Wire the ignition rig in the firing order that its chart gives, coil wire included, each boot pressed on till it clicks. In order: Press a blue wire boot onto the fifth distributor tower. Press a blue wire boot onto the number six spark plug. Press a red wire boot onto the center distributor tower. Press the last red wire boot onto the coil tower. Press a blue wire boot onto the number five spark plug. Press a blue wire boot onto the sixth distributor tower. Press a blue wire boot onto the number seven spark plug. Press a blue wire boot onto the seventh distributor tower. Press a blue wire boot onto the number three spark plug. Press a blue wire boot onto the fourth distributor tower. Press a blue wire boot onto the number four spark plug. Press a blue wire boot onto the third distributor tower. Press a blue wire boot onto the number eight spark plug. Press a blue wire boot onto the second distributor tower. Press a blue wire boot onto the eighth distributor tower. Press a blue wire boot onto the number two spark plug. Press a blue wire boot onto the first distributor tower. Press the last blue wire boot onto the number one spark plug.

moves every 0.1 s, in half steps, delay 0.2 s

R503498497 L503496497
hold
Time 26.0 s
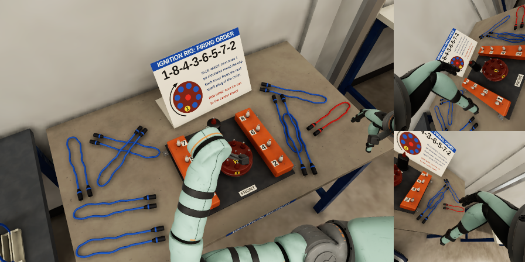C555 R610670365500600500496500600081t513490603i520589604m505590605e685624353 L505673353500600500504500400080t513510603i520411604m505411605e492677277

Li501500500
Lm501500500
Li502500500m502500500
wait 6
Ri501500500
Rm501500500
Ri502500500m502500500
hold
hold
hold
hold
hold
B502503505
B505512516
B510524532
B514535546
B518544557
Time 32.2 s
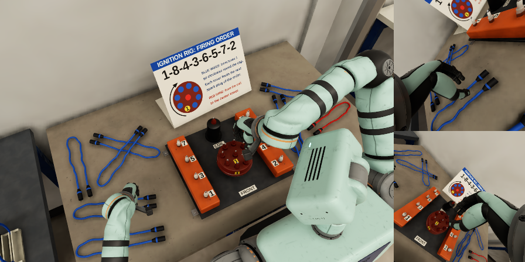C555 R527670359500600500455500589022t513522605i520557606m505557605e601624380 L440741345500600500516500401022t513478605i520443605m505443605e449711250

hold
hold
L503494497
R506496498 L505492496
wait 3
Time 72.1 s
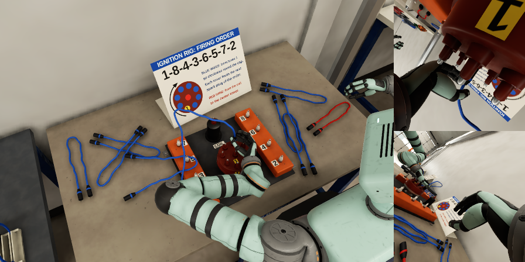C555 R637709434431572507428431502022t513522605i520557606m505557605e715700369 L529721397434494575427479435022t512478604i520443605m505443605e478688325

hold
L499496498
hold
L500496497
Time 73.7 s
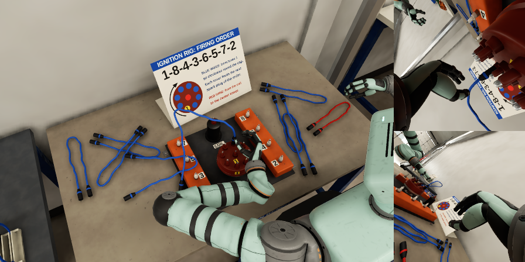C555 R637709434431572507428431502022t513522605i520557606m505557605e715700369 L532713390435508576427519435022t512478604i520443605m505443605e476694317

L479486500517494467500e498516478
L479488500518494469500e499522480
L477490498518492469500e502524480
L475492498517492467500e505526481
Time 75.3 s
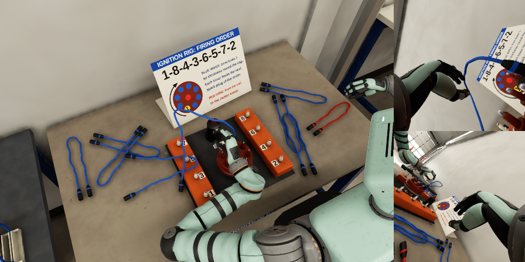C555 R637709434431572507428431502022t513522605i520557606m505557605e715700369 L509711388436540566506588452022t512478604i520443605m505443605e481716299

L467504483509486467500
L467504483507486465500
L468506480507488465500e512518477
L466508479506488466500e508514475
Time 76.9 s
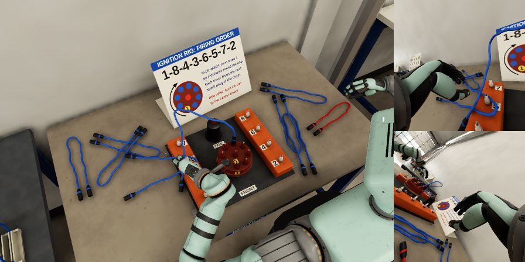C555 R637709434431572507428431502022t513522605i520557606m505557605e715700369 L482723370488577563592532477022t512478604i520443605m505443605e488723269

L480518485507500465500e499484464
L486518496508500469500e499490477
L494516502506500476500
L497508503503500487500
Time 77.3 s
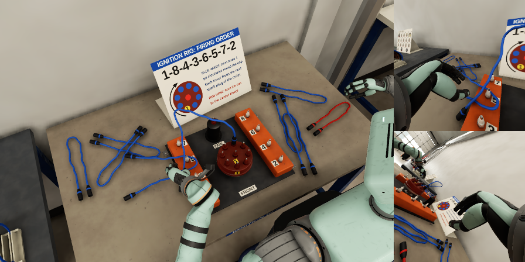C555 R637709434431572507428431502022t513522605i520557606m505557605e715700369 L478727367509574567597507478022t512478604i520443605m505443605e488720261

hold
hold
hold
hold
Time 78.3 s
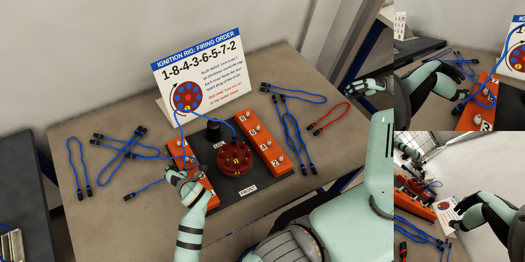C555 R637709434431572507428431502022t513522605i520557606m505557605e715700369 L478730368515572568598500478022t512478604i520443605m505443605e488720261

L503540526496502501500
L503542529494500502500
L503538529
L505532525
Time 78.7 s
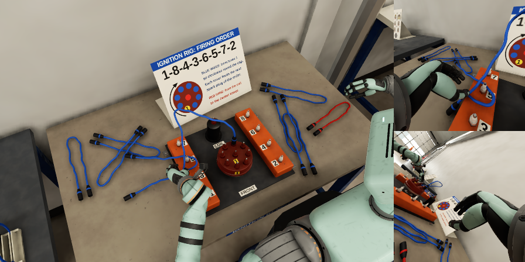C555 R637709434431572507428431502022t513522605i520557606m505557605e715700369 L479738373515574566597500477022t512478604i520443605m505443605e490725267

L505522519
L506514513
L502506506
hold
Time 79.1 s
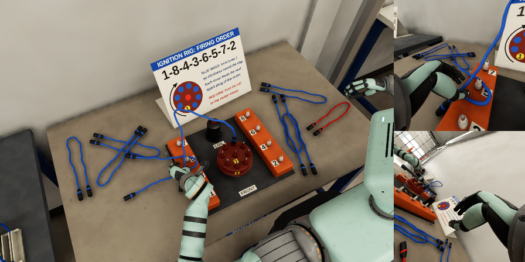C555 R637709434431572507428431502022t513522605i520557606m505557605e715700369 L480744378515574565597500478022t512478604i520443605m505443605e492728271

L499498498
Lt500498500i500502500m500503500
Li500501500m500501500
Lt501494499i499503500m500503499
Lt500501500i499500500m500501500
Lt500497500i500502500m500503500
Lt500501501m500501501
Lt500497500i501504500m500505500
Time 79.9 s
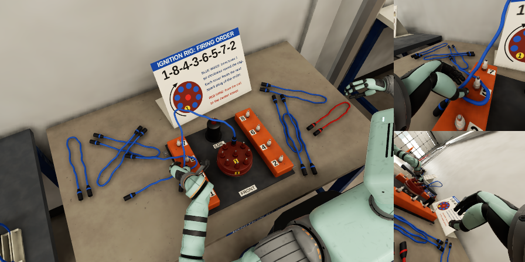C555 R637709434431572507428431502022t513522605i520557606m505557605e715700369 L480744379515574566597500478016t513475604i520446605m505446605e493729272

Lt500497500i500504500m500505500
Lt500496500i500504500m500505500
Lt500497500i500505500m500505500
Lt500497500i500505500m500505500
Lt500496500i500505500m500505500
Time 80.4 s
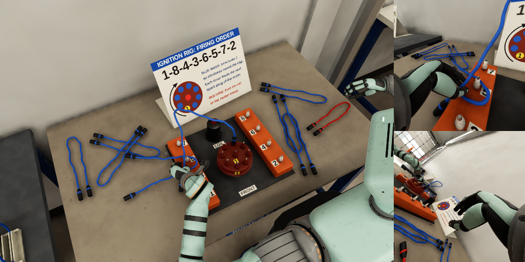C555 R637709434431572507428431502022t513522605i520557606m505557605e715700369 L480744379515574566597500478007t513471604i520451605m505452605e493729272

Li500505500m500505500
Lt500496500i500505500m500506500
Lt500496500i500505499m500506499
Lt500494500i499506498m500505499
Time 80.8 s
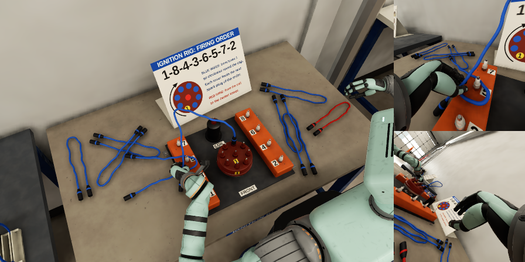C555 R637709434431572507428431502022t513522605i520557606m505557605e715700369 L480744379515574566597500478000t513469605i520456606m505457606e493729272

Lt500494498i499504499m499504498
Lt501489497i498506498m499506497
Lt501485494i497508497m498509495
hold
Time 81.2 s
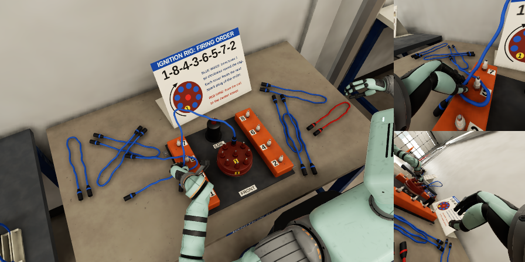C555 R637709434431572507428431502022t513522605i520557606m505557605e715700369 L480744378515574566597500478000t513470606i521457606m506459607e493729272

Lt501485495m499508496
hold
hold
hold
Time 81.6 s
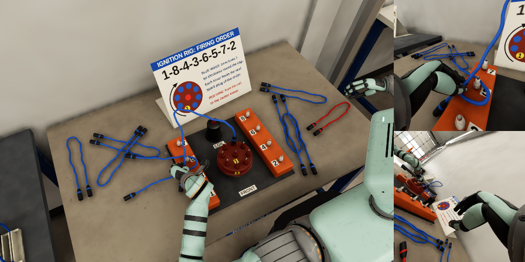C555 R637709434431572507428431502022t513522605i520557606m505557605e715700369 L480744379515574566597500478000t512469605i521459605m504460606e493729272

L499480490t502483494i497508497m500508496e488486495
L497460484500502500500t502479491i496510496m500510494e481478490
L496442483502512499500t502478491e470462483
L500428484505524496500
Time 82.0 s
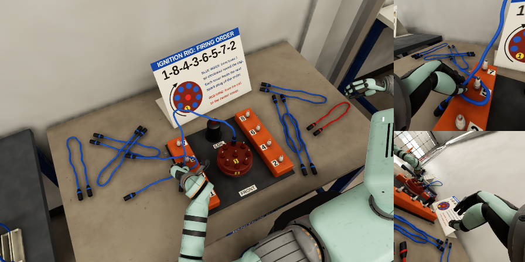C555 R637709434431572507428431502022t513522605i520557606m505557605e715700369 L480740377515574565597500477000t512469605i520459605m504461606e490726270

L507416489506530495500i497510496m500510494
L512410495507534496500
L517408501507534496500
L521408506510534497500
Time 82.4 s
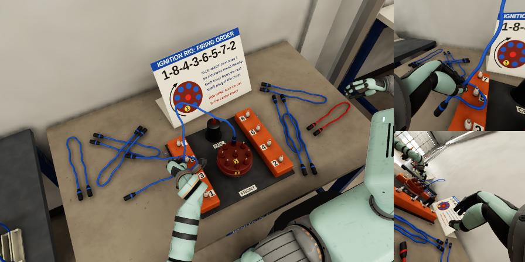C555 R637709434431572507428431502022t513522605i520557606m505557605e715700369 L481726375528572564592499461000t512468605i520459605m504461605e481713266

L525408511513534497500
L527406514513532497500
L533406517517528496500
L538408523522524495500
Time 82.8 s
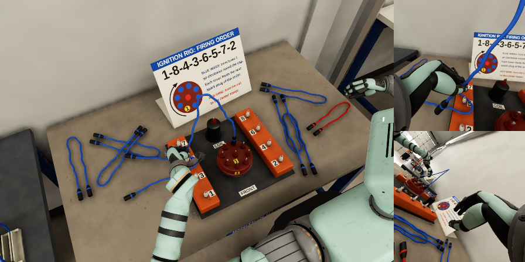C555 R637709434431572507428431502022t513522605i520557606m505557605e715700369 L486706377545566560579501439000t513468605i520459605m505461605e475700267

L547416528523518494500
L555426532525510492500e497520555
L563442538528500490500e507546567
L572460542528492484500e519564578
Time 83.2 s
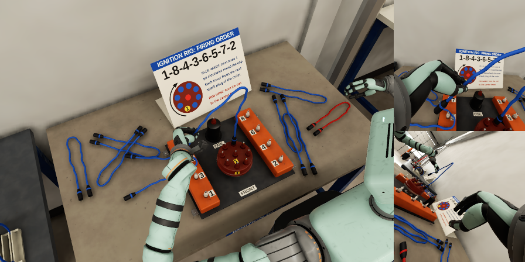C555 R637709434431572507428431502022t513522605i520557606m505557605e715700369 L496687383557555561569509428000t513468605i520459605m505461605e472698275

L574478542527486482500e536578587
L574494542523482481500e556590591
L576508541519478479500
L576518541518478477500
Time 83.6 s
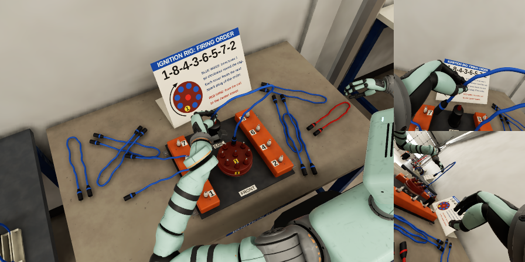C555 R637709434431572507428431502022t513522605i520557606m505557605e715700369 L511680393557535574575515436000t513468605i520459605m505461605e479714294

L574526542516478479500
L572534542513476478500
L573542543512476477500e623564541
L574546542512478477500e617548527
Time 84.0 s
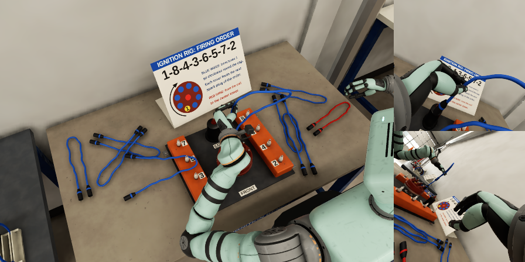C555 R637709434431572507428431502022t513522605i520557606m505557605e715700369 L527684404547517586587508451000t512468605i520460605m505461605e503733310

L570550540509480479500e605534519
L566552538506484485500e590522514
R497496497 L560552534504492492500e562512508
L550550529e536506506
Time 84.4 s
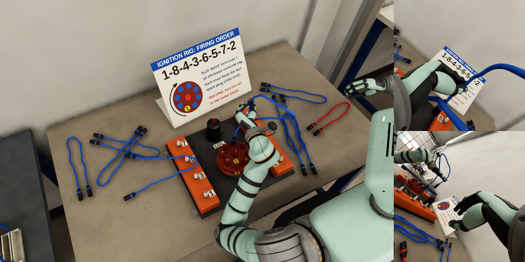C555 R637709434431572507428431502022t513522605i520557606m505557605e715700369 L543695414535504594594496466000t512468605i520460605m505461605e526741315

L538544523e522502505
L527540517e516502500
L514534507e509502495
L506528500e501504492
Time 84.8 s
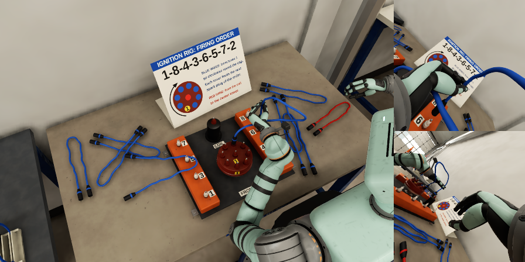C555 R637709434431572507428431502022t513522605i520557606m505557605e715700369 L553706420533502594594495467000t512468605i520460605m505461606e532742316

L500516497
L499504498
hold
hold
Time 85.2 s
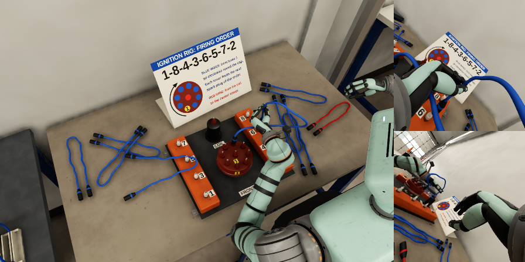C555 R637709434431572507428431502022t513522605i520557606m505557605e715700369 L555711421533502594594495467000t512468605i520460605m505461606e532743314

hold
hold
L499498498
L497500503
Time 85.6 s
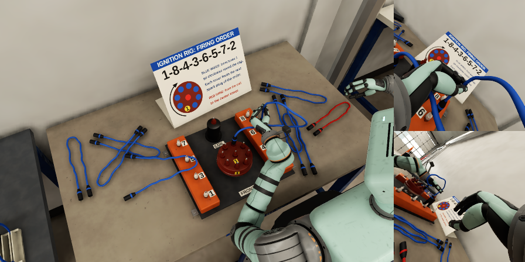C555 R637709434431572507428431502022t513522605i520557606m505557605e715700369 L555711421533502594594495467000t512468605i520460605m505461606e532743314

L495500507
L494502508
L495502507t502480492i497509496
L495500507
